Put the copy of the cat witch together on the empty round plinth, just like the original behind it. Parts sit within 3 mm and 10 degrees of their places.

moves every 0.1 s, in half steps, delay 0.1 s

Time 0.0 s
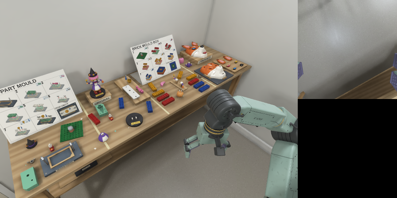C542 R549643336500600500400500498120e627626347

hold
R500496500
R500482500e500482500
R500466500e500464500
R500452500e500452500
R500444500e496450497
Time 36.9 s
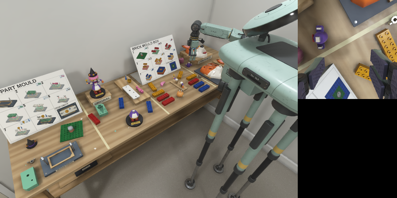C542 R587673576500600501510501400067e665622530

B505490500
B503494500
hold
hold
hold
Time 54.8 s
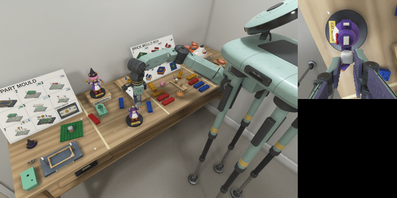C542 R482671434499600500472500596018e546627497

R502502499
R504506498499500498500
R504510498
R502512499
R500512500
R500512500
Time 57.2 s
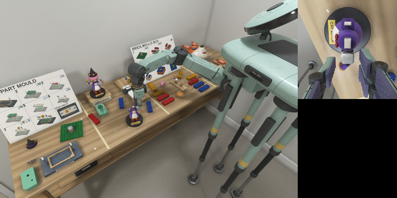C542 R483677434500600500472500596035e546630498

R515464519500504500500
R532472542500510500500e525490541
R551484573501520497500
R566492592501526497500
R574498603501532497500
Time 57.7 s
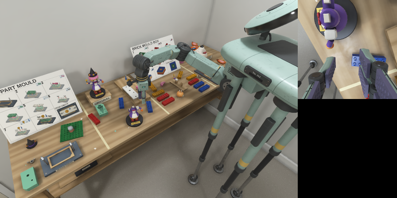C542 R490671445500600500481500598035e551627506

R580500609501538497500
R581502611501542497500
R580502609500544496500
R578502606500544496500
R580502609500546496500e608504569
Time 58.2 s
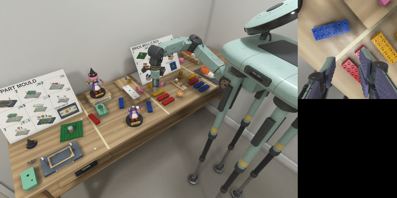C542 R511671473501600500516500599035e574625530

R579502607498546496500
R580502609498546496500
R579502607500544496500
R579502607500544496500
R579502607500542496500
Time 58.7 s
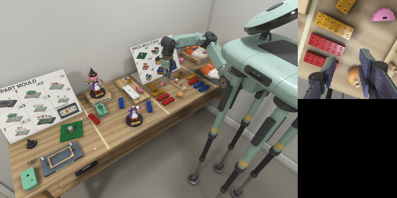C542 R531671501503600498554500584035e604626545

R579504607501538497500e613518516
R573510601499532498500
R565520590499526498500
R545530562501516497500
R524536532501508497500
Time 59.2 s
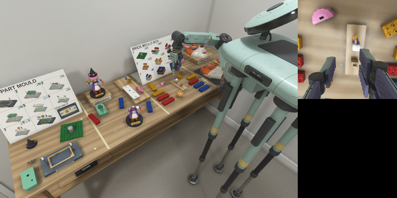C542 R549674526503600496576501565035e632630549

R508530514
R502518504
hold
hold
hold
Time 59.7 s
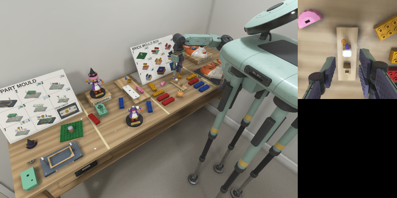C542 R551679528504600496577500564035e636633549

R496518502
R497536504500502500500
R497554504
R499560503
R500554500
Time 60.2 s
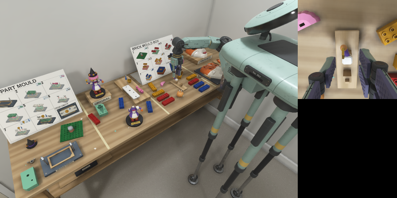C542 R551687529504600496578500563035e636636550

R500538500
R500518500501500502500
hold
R500500500
R500500500
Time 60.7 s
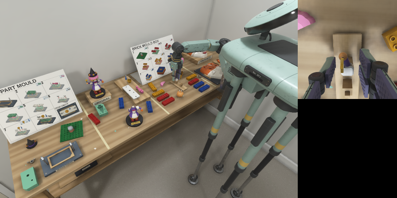C542 R551694529503600496578500563035e637640550

R500500500500500500477
hold
hold
hold
hold
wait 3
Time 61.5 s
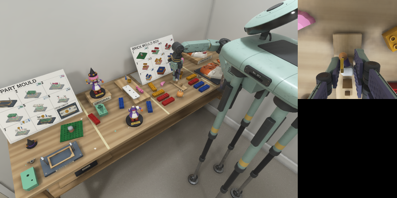C542 R551694529503600496578500563019e637640550

hold
hold
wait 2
R500496500
R500478500
R499458498
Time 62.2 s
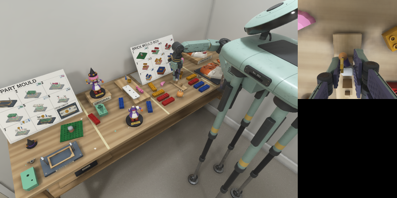C542 R551693529503600496578500563018e637640550

R491446487500498500500
R476448472500494500500e465478498
R454456448500486500500
R435466426500480500500
R424474409500474500500
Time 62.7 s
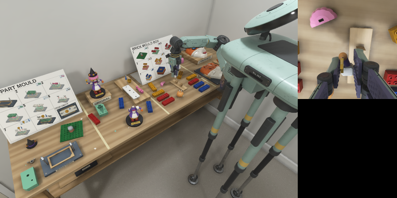C542 R546682523503600496575500566018e630634550

R419480405501470502500
R419486405501468502500
R418486403499466503500
R418484403499466503500e385494464
R418484403499464503500e388496456
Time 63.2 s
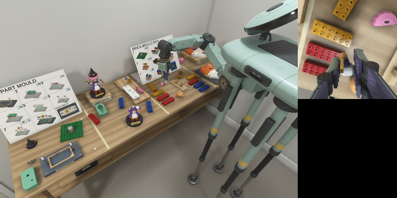C542 R523676497504600498552500586018e601628545

R420486407500462504500e394496448
R420484407500462504500e400496441
R418484408502462504500
R418484408501462502500
R418484408499462503500
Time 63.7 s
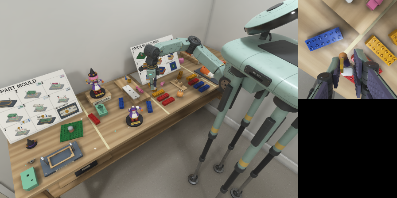C542 R502672472503600500520499598018e572627530

R417484406500464504500
R419486405500466504500
R419484405500466504500
R418486408499468503500
R418488408499470503500
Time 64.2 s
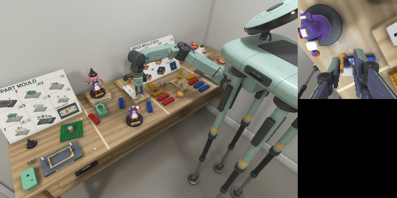C542 R481668447502600500488500599018e551626505

R427498419500476504500
R439510433500482504500
R460524460499490503500
R478532480
R490526499
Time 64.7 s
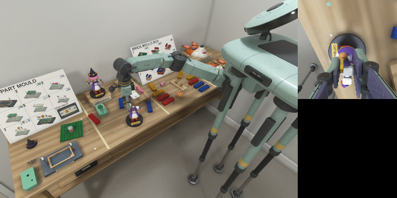C542 R467670429501600500472500596018e540629478

R496512502
R499504503
hold
hold
hold
hold
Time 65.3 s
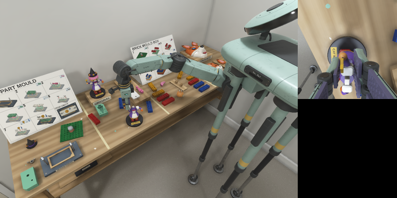C542 R466672429500600500472500596018e539630478

R502504499500498500500
R502508499
R502510499500498500500
R500512500
R500512500
R500510500
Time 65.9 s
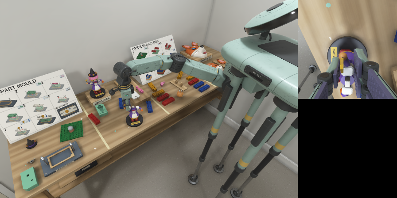C542 R466674429500600500471500596018e539631479

R501510502
R501510502
R500510500
R500510500
hold
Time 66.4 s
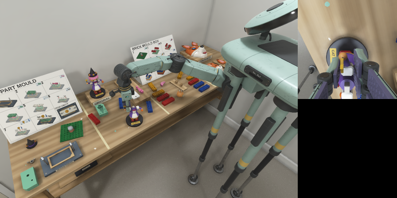C542 R466677429500600500471500596018e539633480

hold
hold
R500502500500500500540
R500500500500500500540
R500500500500500500540
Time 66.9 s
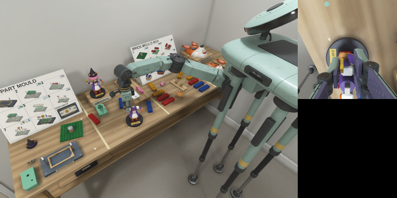C542 R466678429500600500471500596018e539633480

R500498500500500500540
R500498500500500500536
hold
hold
hold
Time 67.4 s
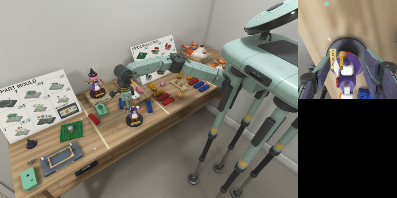C542 R466677429500600500471500596055e539633480

hold
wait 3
R500498500
R500484500
R504468503
R521466514500498500500
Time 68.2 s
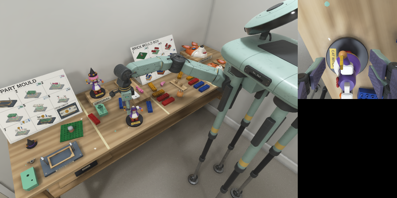C542 R466676429500600500471500596065e539632480

R543478529500496500500
R567490548500492500500
R585498561500488500500
R598504567500484500500e553502619
R604510571499484498500
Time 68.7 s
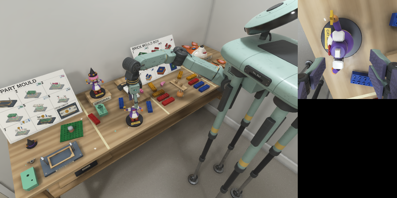C542 R479671438499600500466500594065e546628496

R604512571499482498500
R607510572499480498500
R606510570501480497500
R604510571501480497500
R605510573501478497500e586524579
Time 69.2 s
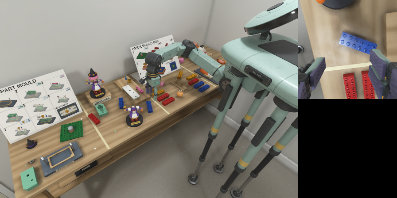C542 R506674456498600500451499587065e564630524

R604510571501480497500e597508570
R604512571500480496500e613494566
R604510571501480497500
R604510571499482498500e623510551
R604514571499484498500e637502542
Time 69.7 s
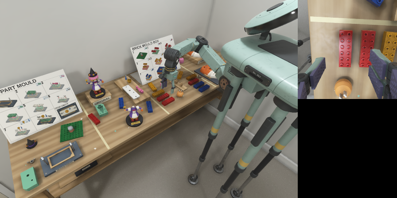C542 R533676475499600500436499577065e591632542

R594520565501486497500e626510532
R580528555501488497500
R550536534
R526536518499496498500
R508526507
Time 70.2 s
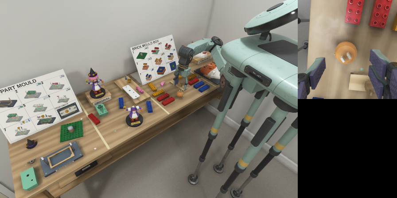C542 R554682489499600500428499570065e619637551

R502514504
R500504500
hold
hold
hold
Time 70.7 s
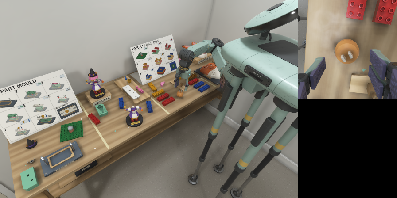C542 R555686490499600500427500569065e621640551

R500516500502502499500
R500534500
R500550500
R500556500500502500500
R500552500
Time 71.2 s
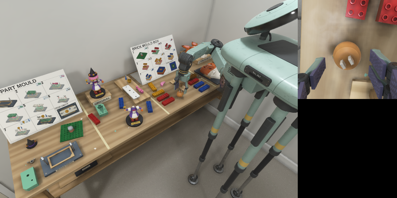C542 R555694490500600500428500569065e621642551

R500538500
R500518500
hold
hold
R500500500500500500476
hold
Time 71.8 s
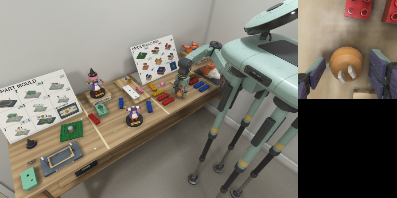C542 R555700490500600500429500570065e621645552

hold
hold
hold
hold
hold
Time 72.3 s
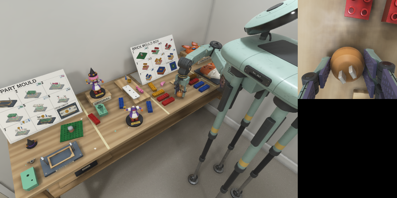C542 R555700490500600500429500570048e621645552

hold
R500496500
R500474500
R499450498
R492430493500502500500
R477422483500506500500
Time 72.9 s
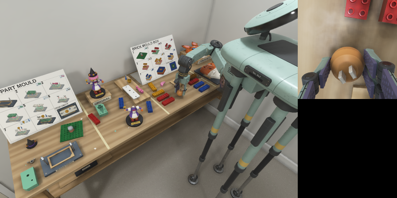C542 R555695490500600500429500570047e621643552

R446430463499514498500
R418442442499524498500
R399458427500534500500e373444455
R395470423501540502500
R395474423499542503500
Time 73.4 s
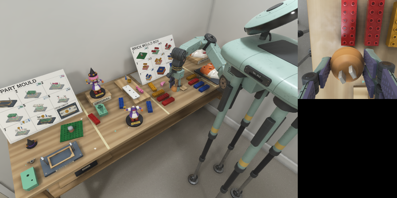C542 R540679479501600500441500581047e600628545

R392474422499544503500e387476434
R392474422499546503500e388496431
R393476424499548503500e397496424
R393476424501548502500
R393476424501546502500
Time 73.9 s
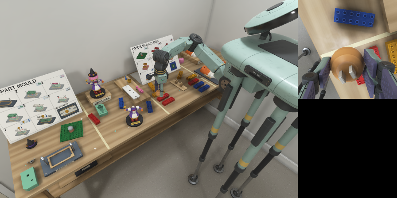C542 R513672459501600500477501597047e571622527

R393476424499544503500
R396476426500540504500
R400478429500536504500
R408484436501530502500
R429496452501520502500
